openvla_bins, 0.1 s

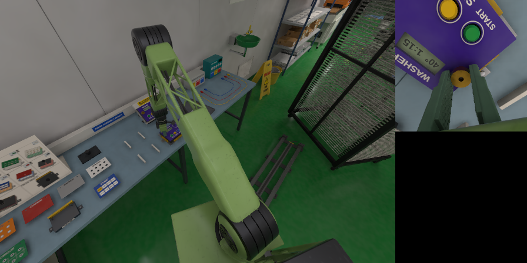R -250 22 1171, 0 66 75, 28 72 -63, 25. Base. Camera 934, 0 -66 -75

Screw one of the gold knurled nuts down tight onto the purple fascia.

128 128 128 128 148 151 40 128 128 128
